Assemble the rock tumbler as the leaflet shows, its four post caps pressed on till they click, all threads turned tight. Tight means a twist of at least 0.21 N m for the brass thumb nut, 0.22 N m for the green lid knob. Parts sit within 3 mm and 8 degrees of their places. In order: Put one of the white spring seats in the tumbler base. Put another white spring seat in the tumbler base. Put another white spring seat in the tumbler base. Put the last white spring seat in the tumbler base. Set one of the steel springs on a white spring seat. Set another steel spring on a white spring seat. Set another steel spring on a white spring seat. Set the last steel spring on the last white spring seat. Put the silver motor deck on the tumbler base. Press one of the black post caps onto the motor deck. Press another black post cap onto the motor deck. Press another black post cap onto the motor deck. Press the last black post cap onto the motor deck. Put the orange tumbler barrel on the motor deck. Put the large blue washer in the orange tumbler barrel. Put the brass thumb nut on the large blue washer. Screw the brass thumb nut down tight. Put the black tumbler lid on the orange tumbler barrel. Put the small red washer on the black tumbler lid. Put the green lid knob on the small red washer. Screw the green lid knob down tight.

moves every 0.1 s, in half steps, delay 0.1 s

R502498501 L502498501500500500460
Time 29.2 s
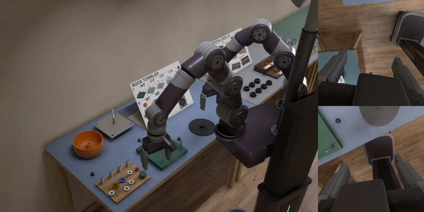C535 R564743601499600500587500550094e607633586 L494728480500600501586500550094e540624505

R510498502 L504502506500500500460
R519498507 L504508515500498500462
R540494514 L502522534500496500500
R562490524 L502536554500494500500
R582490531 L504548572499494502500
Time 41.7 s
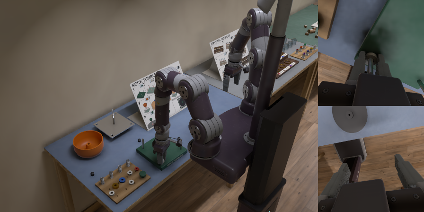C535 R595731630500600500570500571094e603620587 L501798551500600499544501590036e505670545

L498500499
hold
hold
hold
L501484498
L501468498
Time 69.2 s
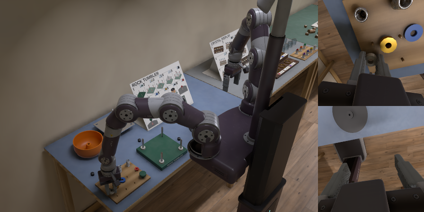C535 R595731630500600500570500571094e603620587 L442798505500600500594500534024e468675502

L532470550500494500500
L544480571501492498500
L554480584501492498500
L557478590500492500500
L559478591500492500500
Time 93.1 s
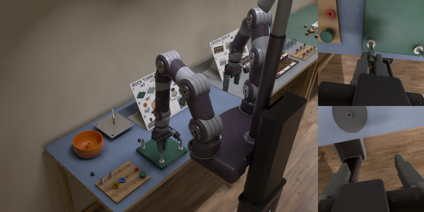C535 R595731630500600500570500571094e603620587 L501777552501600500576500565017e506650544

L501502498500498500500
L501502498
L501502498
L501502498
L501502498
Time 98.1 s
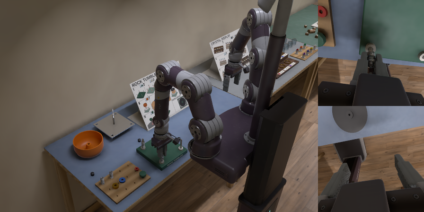C535 R595731630500600500570500571094e603620587 L501787551503600500574498568017e506661541

L501502498
L501502498
L501502498501500498500
L501504498
hold
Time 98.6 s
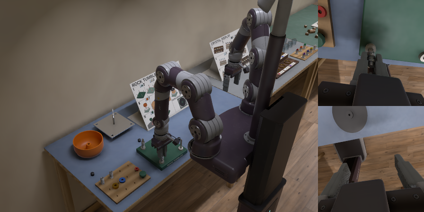C535 R595731630500600500570500571094e603620587 L501788551504600500574497568017e506662541

L503502499
L503502499
L503504499
L501502498
L501502498
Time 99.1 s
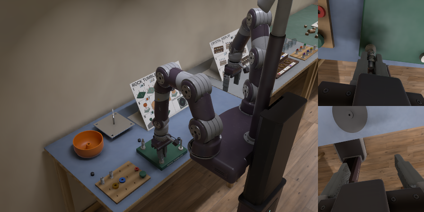C535 R595731630500600500570500571094e603620587 L501789551503600500574497568017e506663541

hold
L501502498500498500500
L501502498
L501502498
L501502498
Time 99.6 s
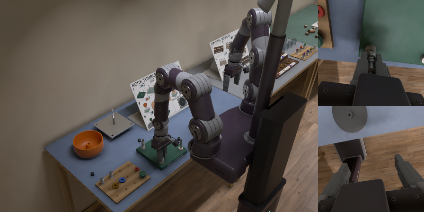C535 R595731630500600500570500571094e603620587 L501790551504600500573497568017e506664541

L501502498
L501502498
L501504498
L501504498501500498500
hold
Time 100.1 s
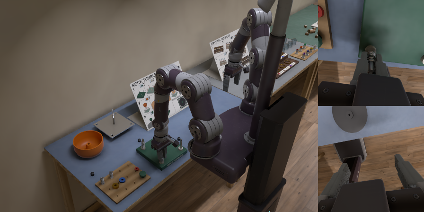C535 R595731630500600500570500571094e603620587 L501791551504600500573497568017e506665541

hold
hold
L503498499500500500510
hold
hold
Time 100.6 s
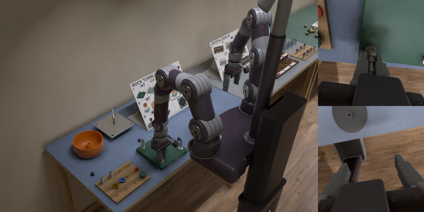C535 R595731630500600500570500571094e603620587 L501792551504600500573497568026e506665541

L500498500
hold
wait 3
L501486498
L502468496
L502442496
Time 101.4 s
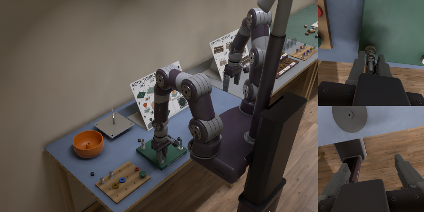C535 R595731630500600500570500571094e603620587 L501790551505600500573496568027e507662540

L500426496
L494432495
L484450491
L461478484499500502500
L434500476499500502503
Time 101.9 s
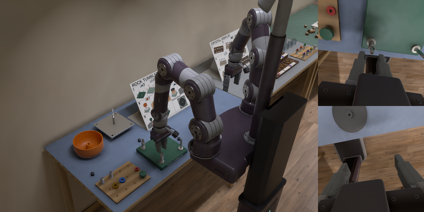C535 R595731630500600500570500571094e603620587 L499775551504600501573496568027e508650537

L411512468499500502500
L396514463
L392516461498500504500
L391518459
L391516459498500504500
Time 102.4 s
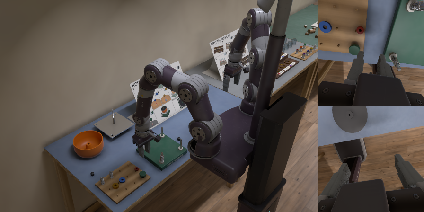C535 R595731630500600500570500571094e603620587 L474778542504600501573497568030e491655527

L390516461500500504500
L392516461499500506500
L394516462
L411520468
L432524475498500504500
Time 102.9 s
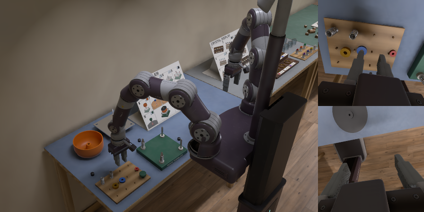C535 R595731630500600500570500571094e603620587 L448782534502600501573498568030e480663520

L460528486
L483526494
L496516498
hold
L503500499
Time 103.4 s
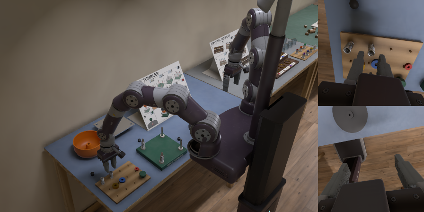C535 R595731630500600500570500571094e603620587 L438788530501600500573499568030e474672518

hold
hold
hold
L500508500
L500522500
L500536500
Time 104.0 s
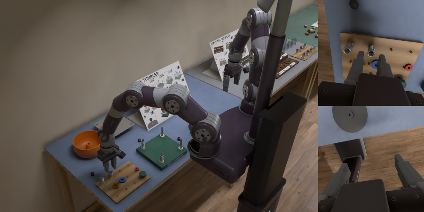C535 R595731630500600500570500571094e603620587 L438790530500600500573500568030e474674518

L503544499
L503536499
L501522498
L500508500
hold
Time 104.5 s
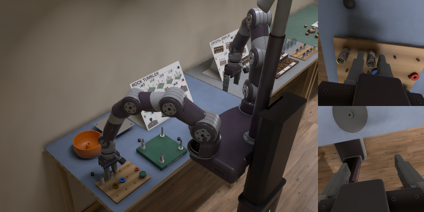C535 R595731630500600500570500571094e603620587 L438799530500600500573500568030e472681519

hold
L501496498500500500480
hold
hold
hold
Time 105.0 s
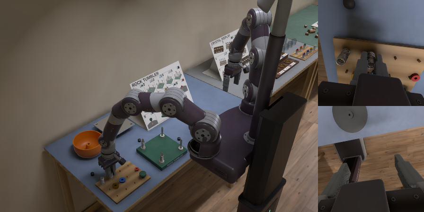C535 R595731630500600500570500571094e603620587 L438799530500600500573500568017e472681519

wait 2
L503486499
L503468499
L504444500
L507426503
L517430516
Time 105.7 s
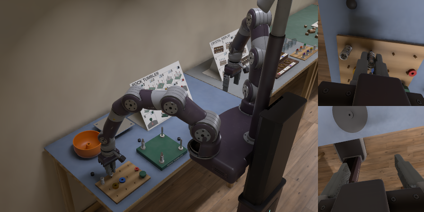C535 R595731630500600500570500571094e603620587 L438793530500600500573500568017e473675518

L531446534
L551464557
L567476575
L573480584
L575482585
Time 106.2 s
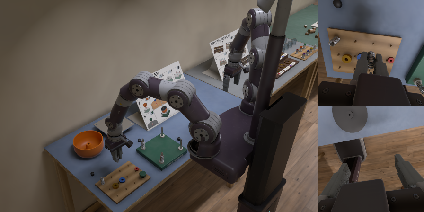C535 R595731630500600500570500571094e603620587 L448780542500600500573500568017e482663525

L578482584
L578482584
L575480585
L577482586
L576480588
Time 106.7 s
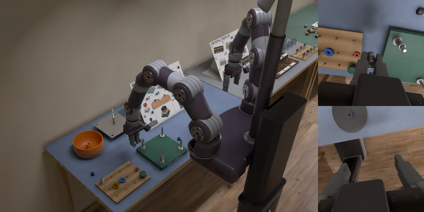C535 R595731630500600500570500571094e603620587 L470775566500600499573501568017e498658542

L576480588
L575480585
L576482583
L573482584
L573484580
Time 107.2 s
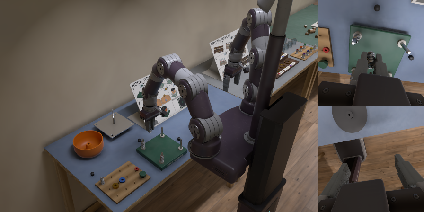C535 R595731630500600500570500571094e603620587 L490770589500600499573501568017e512657553

L559490567
L544502549
L524514529
L510522511
L504516502
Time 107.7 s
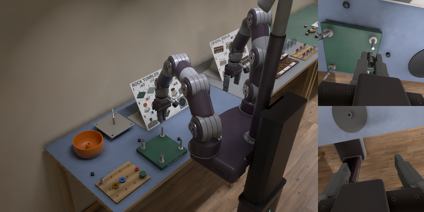C535 R596731630500600500570500571094e603620587 L501770602500600499573500568017e517661559

hold
hold
hold
hold
L500500496
hold
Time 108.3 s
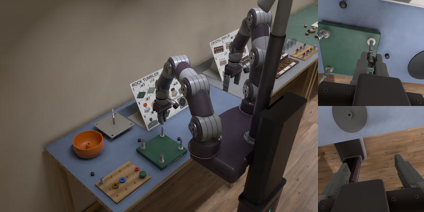C535 R595731630500600500570500571094e603620587 L502772603501600500573500568017e517662559

hold
hold
L501506498
L501514498
L502520496
L501520498
